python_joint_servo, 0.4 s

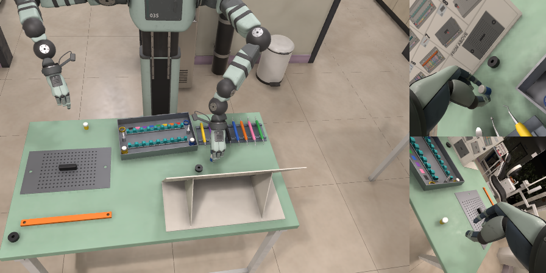R joints 151 99 29 119 56 8 -91, 417 -372 140, 0 1 -100, 94 34 0, 12, tips 13 22 105, 13 57 106, 6 36 63, -8 34 55. L joints 85 29 65 78 37 27 -45, 609 162 27, 0 0 -100, -100 0 0, 16, tips 13 -19 104, 13 -59 105, 6 -37 62, -8 -34 55. Torso joints 835. Base. Camera 1339 -84 1048, -62 17 -77, 14 98 11
right.servo_j([2.632, 1.736, 0.506, 2.071, 0.974, 0.142, -1.585])
right.gripper.move(0.012)
right.move_thumb(0.013, 0.022, 0.105)
right.move_index(0.013, 0.057, 0.106)
right.move_middle(0.006, 0.036, 0.063)
right.move_ring(-0.008, 0.034, 0.055)
left.servo_j([1.485, 0.502, 1.137, 1.367, 0.645, 0.474, -0.785])
left.gripper.move(0.016)
left.move_thumb(0.013, -0.019, 0.104)
left.move_index(0.013, -0.059, 0.105)
left.move_middle(0.006, -0.037, 0.062)
left.move_ring(-0.008, -0.034, 0.055)
torso.move(0.835)
base.move(0.000, 0.000, 0.000)

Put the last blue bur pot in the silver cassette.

right.gripper.move(0.013)
right.move_index(0.012, 0.057, 0.106)
left.gripper.move(0.006)
left.move_thumb(0.013, -0.027, 0.105)
left.move_index(0.013, -0.052, 0.105)
